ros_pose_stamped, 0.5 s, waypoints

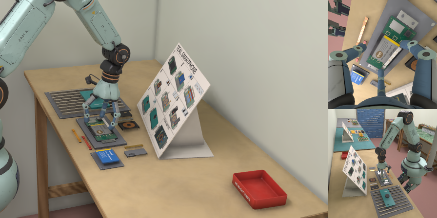R 367 118 54, -20 0 -98, 98 0 -20, 90, tips 0 -49 147, 50 24 147, -49 23 147. Base. Camera -189 -1517 907, 40 82 -42, 91 -41 7
pose: {position: {x: 0.3669, y: 0.1177, z: 0.0536}, orientation: {x: -0.704, y: -0.704, z: 0.068, w: 0.071}}
gripper: {position: 0.0897}
thumb: {thumb_x: 0.0000, thumb_y: -0.0492, thumb_z: 0.1470}
index: {index_x: 0.0502, index_y: 0.0238, index_z: 0.1467}
middle: {middle_x: -0.0488, middle_y: 0.0226, middle_z: 0.1467}
base: {forward: 0.0000, left: 0.0000, turn_left: 0.000}

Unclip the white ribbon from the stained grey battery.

pose: {position: {x: 0.3572, y: 0.1233, z: 0.0569}, orientation: {x: -0.704, y: -0.704, z: 0.069, w: 0.071}}
gripper: {position: 0.0751}
thumb: {thumb_x: 0.0000, thumb_y: -0.0507, thumb_z: 0.1470}
index: {index_x: 0.0373, index_y: 0.0213, index_z: 0.1462}
middle: {middle_x: -0.0358, middle_y: 0.0211, middle_z: 0.1462}
